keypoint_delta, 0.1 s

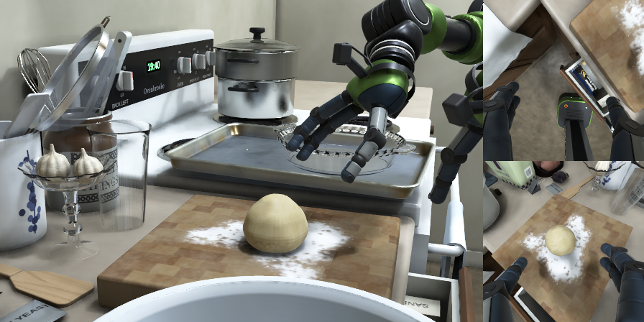R 111 202 746, -61 75 -26, -38 0 92, 111, tips 0 -64 146, 12 63 147, -12 63 147. L 260 211 576, 0 100 0, -45 0 89, 126, tips 0 75 145, 12 -74 147, -12 -74 147. Camera 328, 0 27 96, 100 -1 0

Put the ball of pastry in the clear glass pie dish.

R500499500501501496498501504t500500500i500500500m500500500 L500500500500499500500499500
